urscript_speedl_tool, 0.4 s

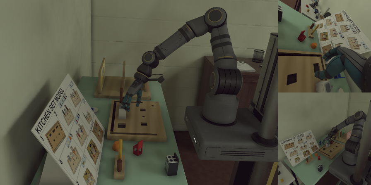R 4 520 1007, -1 100 1, -69 0 -72, 47, tips 12 10 105, 18 69 105, 3 70 105. Base. Camera 621, 2 41 91, 100 -6 0

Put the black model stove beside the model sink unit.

speedl(in_tool([0.082, 0.030, -0.001, -0.02, 0.00, -0.72]), a=5)
rq_move(105)
set_thumb([0.000, 0.000, 0.000])
set_index([0.000, 0.000, 0.000])
set_middle([0.000, 0.000, 0.000])
set_base([0.000, 0.000, 0.000])
